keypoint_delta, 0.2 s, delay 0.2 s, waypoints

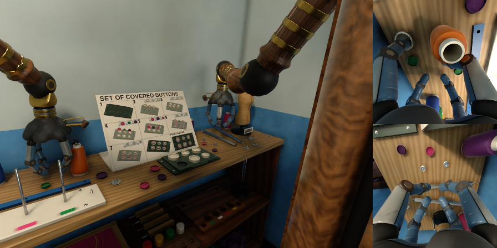R 189 294 1004, 0 100 0, 23 0 97, 36, tips 0 -28 179, 28 0 179, 0 28 179, -28 0 179. L -446 358 611, 0 100 0, 95 0 -32, 52, tips 0 36 179, 93 0 183, 0 -36 179, -35 0 179. Base. Camera 392, 1 29 96, 100 -4 0

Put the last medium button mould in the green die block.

R500500500499501496501500505t500500500i500500500m500500500r500500500 L500500500504500498496500501t500499499i471500502m500500500r500500500 B500500500
